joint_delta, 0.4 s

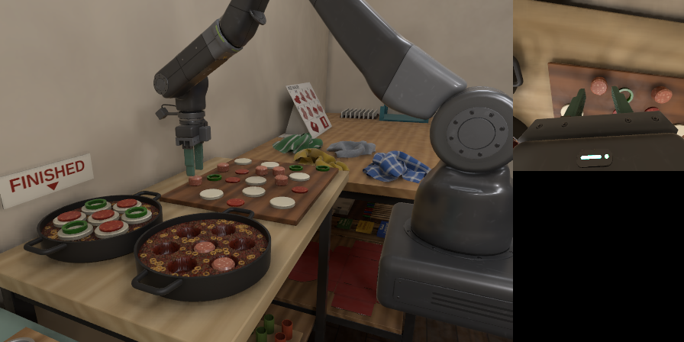R joints 5 56 63 0 60 -18, 671 -123 61, 0 0 -100, 21 -98 0, 49. Torso joints 508. Base. Camera 140 616 320, 41 -87 -29, -91 -42 -1

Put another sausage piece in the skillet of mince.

R500516499500487500494 B500500500
